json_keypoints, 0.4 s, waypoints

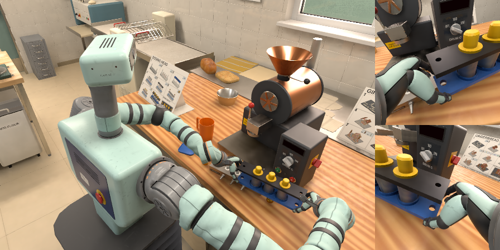R 450 -426 102, -7 54 -84, 99 12 0, 31, tips 13 10 104, 14 69 106, 6 37 54. L 423 -195 104, 6 -54 -84, -99 -11 0, 31, tips 12 -10 104, 12 -70 105, 5 -37 53. Base. Camera -247 -559 870, 58 58 -57, 70 -71 -1
{"right": {"points": [458.1, -490.6, 203.4, 424.8, -429.2, 102.6, 475.6, -423.3, 102.4], "thumb": [13.1, 9.5, 104.3], "index": [13.5, 69.5, 105.5], "middle": [5.7, 37.1, 53.5]}, "left": {"points": [415.1, -130.3, 204.6, 397.2, -198.4, 104.1, 448.1, -192.5, 104.1], "thumb": [12.2, -9.7, 104.3], "index": [12.2, -69.6, 105.2], "middle": [5.4, -37.5, 53.2]}, "base": [0.0, 0.0, 0.000]}

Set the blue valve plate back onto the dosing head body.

{"right": {"points": [493.0, -384.5, 257.4, 466.8, -322.0, 156.7, 503.0, -317.7, 156.6], "thumb": [16.9, 40.5, 96.3], "index": [16.3, 39.3, 97.7], "middle": [5.7, 38.1, 52.5]}, "left": {"points": [448.2, -24.3, 258.4, 438.3, -91.4, 157.8, 474.3, -86.9, 157.8], "thumb": [15.2, -41.1, 96.3], "index": [15.8, -38.9, 97.4], "middle": [5.5, -37.5, 53.1]}, "base": [-0.1, 0.1, 0.000]}
